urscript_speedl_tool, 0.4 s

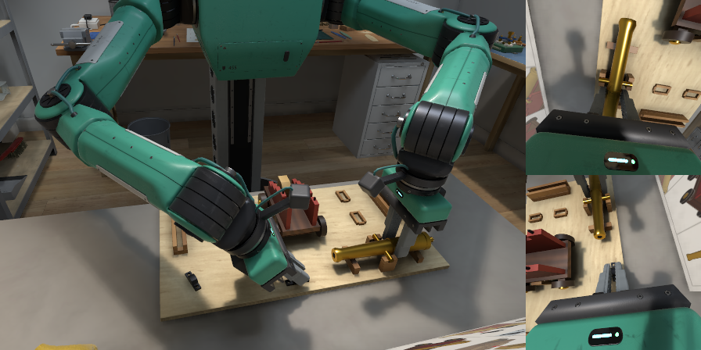R 74 430 363, 61 77 17, 27 0 -96, 9. L 243 417 423, 0 100 0, -23 0 97, 28. Base. Camera 462, 3 57 82, 100 -5 0

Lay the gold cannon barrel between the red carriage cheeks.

speedl(in_tool([0.000, 0.001, 0.001, 0.00, 0.00, 0.00]), a=5) # right
rq_move(254) # right
speedl(in_tool([0.000, 0.001, -0.051, -0.01, -0.01, 0.00]), a=5) # left
rq_move(252) # left
set_base([0.000, 0.000, 0.000])
